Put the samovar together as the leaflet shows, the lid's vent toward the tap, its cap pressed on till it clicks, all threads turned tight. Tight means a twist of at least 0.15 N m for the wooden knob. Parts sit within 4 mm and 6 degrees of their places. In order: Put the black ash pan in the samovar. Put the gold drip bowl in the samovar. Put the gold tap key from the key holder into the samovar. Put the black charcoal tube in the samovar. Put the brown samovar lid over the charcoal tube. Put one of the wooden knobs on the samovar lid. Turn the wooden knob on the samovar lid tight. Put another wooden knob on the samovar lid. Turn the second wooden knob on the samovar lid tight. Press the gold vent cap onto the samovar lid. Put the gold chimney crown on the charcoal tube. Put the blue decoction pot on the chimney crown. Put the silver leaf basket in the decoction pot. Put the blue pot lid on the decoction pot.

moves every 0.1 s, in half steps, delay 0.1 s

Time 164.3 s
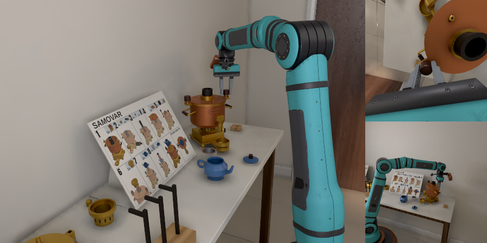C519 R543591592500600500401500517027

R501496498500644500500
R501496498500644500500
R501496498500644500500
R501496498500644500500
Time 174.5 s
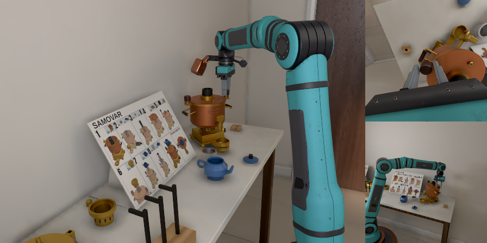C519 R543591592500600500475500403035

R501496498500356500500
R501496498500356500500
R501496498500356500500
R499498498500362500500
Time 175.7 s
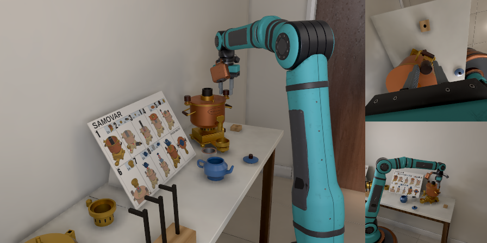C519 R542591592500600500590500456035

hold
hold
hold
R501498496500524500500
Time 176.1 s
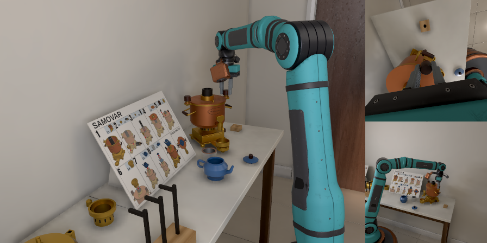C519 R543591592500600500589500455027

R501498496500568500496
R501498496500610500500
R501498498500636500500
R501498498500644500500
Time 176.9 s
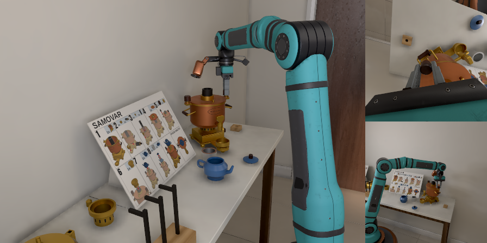C519 R543591592500600500470500405027

R501496498502644501500
R501496498502644501500
R501496498502644501500
R501496498502644501500
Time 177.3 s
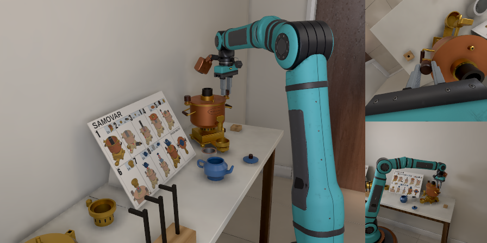C519 R543591592500600500415500448027

R501496498502644501500
R501496496500644500500
R501496496500644500500
R501496496500644500500
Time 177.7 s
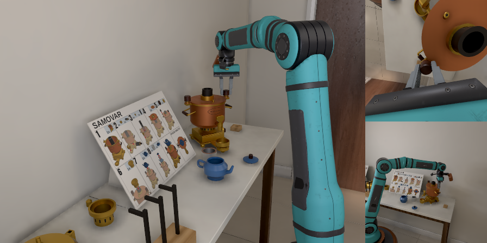C519 R543591592500600500404500527027

R501496496500644500500
R501496498500644500500
R501496498500644500500
R501496498500644500500
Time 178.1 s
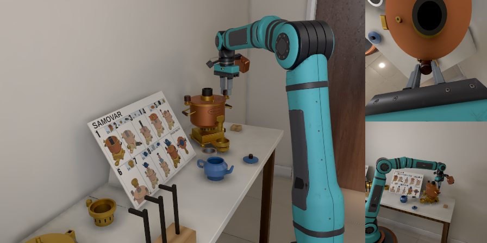C519 R543591592499600500454499589027

R499496496500646500500
R499496496498646499500
R499496498500646500500
R501496498498644499500
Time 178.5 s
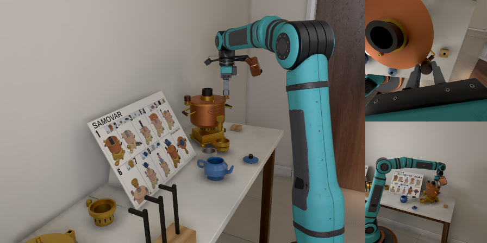C519 R543591592500600500534500594028

R501496498500644500500
R499496498499622502500
R501498498500578500500
hold
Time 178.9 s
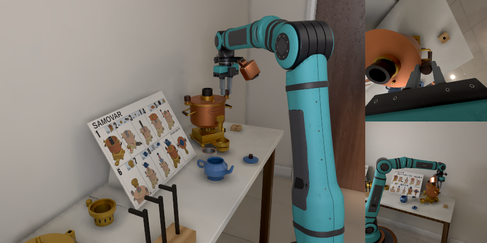C519 R543591592500600500588500548027

R501498496500510500500
hold
hold
R501498496500500500511
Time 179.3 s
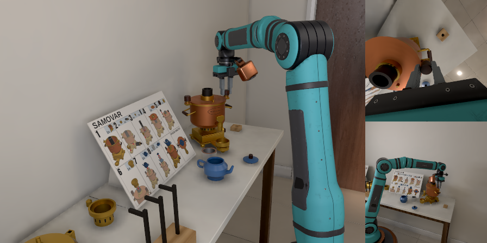C519 R543591592500600500589500546027

hold
hold
R499496498
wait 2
R501478498
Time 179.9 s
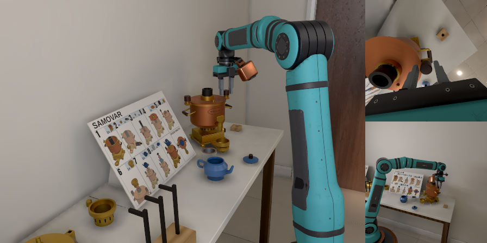C519 R542591592500600500589500546038

R500458494500498500500
R492440477502488501500
R480436453502472501500
R463456415502448501500
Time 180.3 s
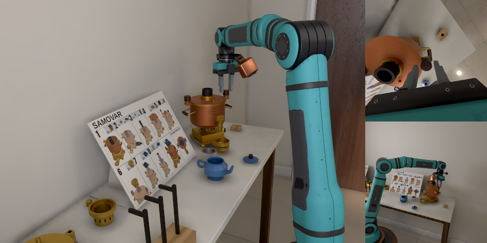C519 R541583590500600500586500551038

R449482384502428501500
R440506365501416502500
R437514358501412502500
R437516358501410502500
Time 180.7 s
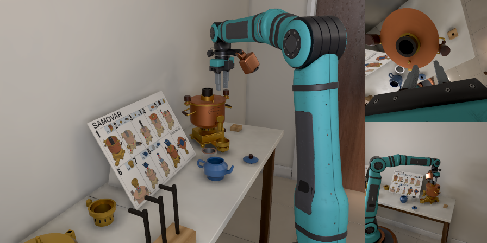C519 R532582570499600501556500583038

R437516358501410502500
R436516356499410502500
R436516356499410502500
R436516356499410504500
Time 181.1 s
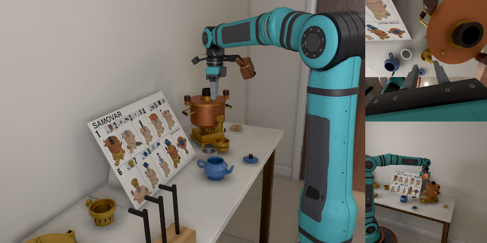C519 R523585550498600501515499599038

R438516356499410504500
R439516354499410504500
R439516354499410504500
R436516356497410503500
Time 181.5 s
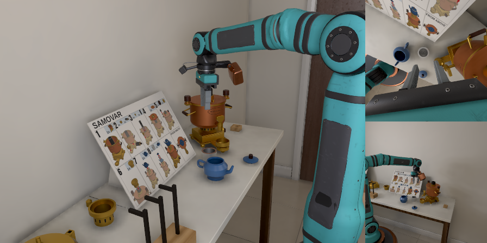C519 R512589524496600499458500591038

R436516356497410503500
R438516356498410501500
R438516356497410503497
R438514356497410503500
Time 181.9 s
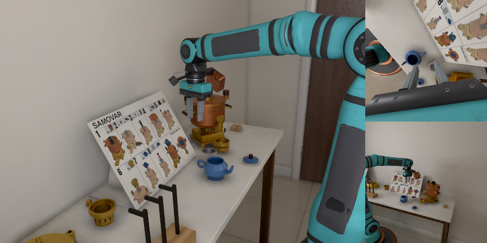C519 R503591504497600496423500563036

R438516356495410503500
R440516357496410501500
R440518357496410501500
R440516357496410501500
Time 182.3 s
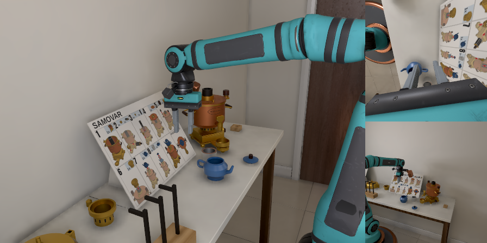C519 R492594481499600494401500517035

R438516356496410501500
R440516357496410501500
R438516356494412500500
R440516357494412498500
